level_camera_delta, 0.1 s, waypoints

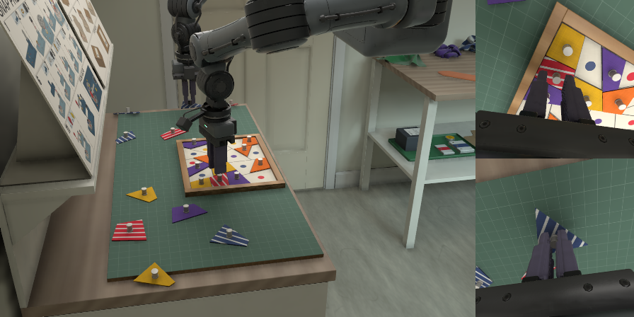R -155 574 1573, 0 100 0, 98 0 18, 11. L -54 585 1140, 0 100 0, -46 0 89, 22. Base. Camera 1499, 0 44 90, 100 1 0

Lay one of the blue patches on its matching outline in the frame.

R503498472501500500490 L494499488500508500507 B500501500
